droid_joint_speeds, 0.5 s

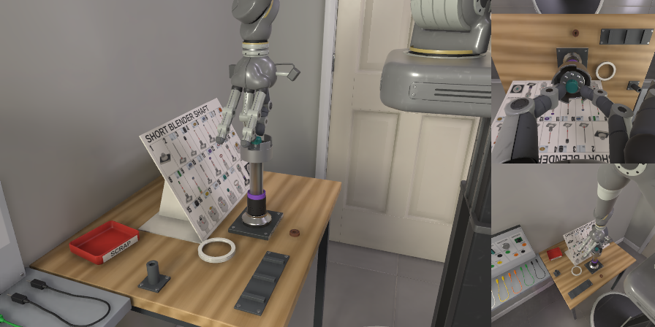R joints -53 39 -55 133 -111 -43 59, 442 31 1045, 0 0 -100, 7 100 0, 24, tips 0 -25 176, 30 125 157, 0 23 178, -30 125 157. Torso joints 949. Base. Camera 142 885 1326, 33 -86 -38, -94 -35 -1

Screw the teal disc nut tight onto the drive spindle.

[0.22, -0.15, 0.26, 0.00, -0.32, 0.18, -1.83, 0.84, 0.000, 0.000, 0.000, 0.000, 0.000, 0.000, 0.000, 0.000, 0.000, 0.000, 0.000, 0.000, 0.000, 0.000, 0.000, 0.000]
